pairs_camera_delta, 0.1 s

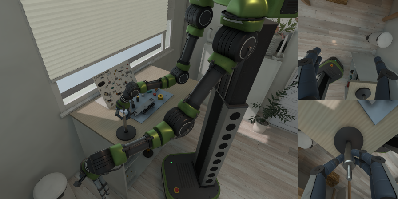R -171 124 1229, -1 80 60, 97 -14 19, 15, tips 0 -17 145, 12 15 146, -12 16 146. L -249 377 795, -10 82 57, -84 -37 39, 126, tips 0 75 145, 12 -74 147, -12 -74 147. Base. Camera 1803, 1 -80 -60

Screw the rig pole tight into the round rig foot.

R: position x=+0 y=+0 z=+0 rotation rx=+0.1 ry=+0.1 rz=-0.1 grip=-15 thumb thumb_x=+0 thumb_y=+15 thumb_z=-6 index index_x=+0 index_y=-10 index_z=-4 middle middle_x=+0 middle_y=-12 middle_z=-5 | L: position x=+0 y=+0 z=+0 rotation rx=-0.1 ry=+0.0 rz=+0.0 | base forward=+0 left=+0 turn_left=+0.0
